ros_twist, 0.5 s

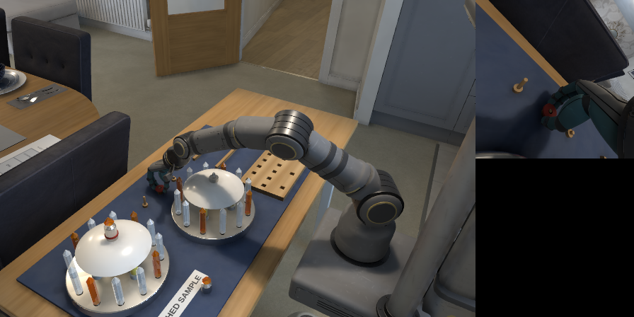R 647 68 853, 0 0 -100, 100 -6 0, 24, tips 13 21 105, 20 56 105, 6 58 105. Base. Camera 49 745 1607, 36 -72 -59, -88 -47 4

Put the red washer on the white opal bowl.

twist: {linear: {x: -0.031, y: -0.001, z: 0.202}, angular: {x: 0.00, y: 0.00, z: 0.02}}
gripper: {position: 0.008}
thumb: {thumb_x: 0.000, thumb_y: -0.001, thumb_z: 0.001}
index: {index_x: 0.000, index_y: -0.001, index_z: -0.001}
middle: {middle_x: 0.000, middle_y: 0.000, middle_z: 0.000}
cmd_vel: {linear: {x: 0.000, y: 0.000}, angular: {z: 0.000}}
